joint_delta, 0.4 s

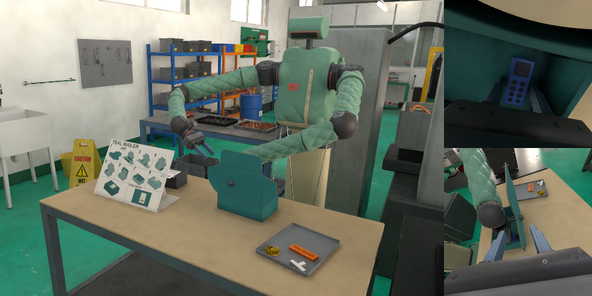R joints 65 59 -79 100 128 -51 -70, 765 -230 267, 1 83 -56, 100 -4 -4, 50. L joints 75 13 -112 89 74 -65 80, 688 -119 20, 0 0 -100, -4 -100 0, 49. Torso joints 853. Base. Camera 2020 574 745, -83 -48 -29, -51 86 2

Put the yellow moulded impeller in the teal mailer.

L507503503509505495502509 B500500500
